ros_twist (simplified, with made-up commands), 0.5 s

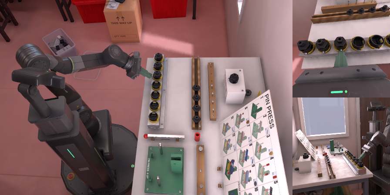R 138 -397 50, -15 -69 -71, -98 22 0, 0. Base. Camera -758 -384 1155, 57 1 -82, -13 -99 -11

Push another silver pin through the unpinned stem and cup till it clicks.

twist: {linear: {x: 0.002, y: 0.008, z: -0.001}, angular: {x: 0.00, y: 0.00, z: 0.00}}
gripper: {position: 0.015}
cmd_vel: {linear: {x: 0.000, y: -0.001}, angular: {z: -0.002}}
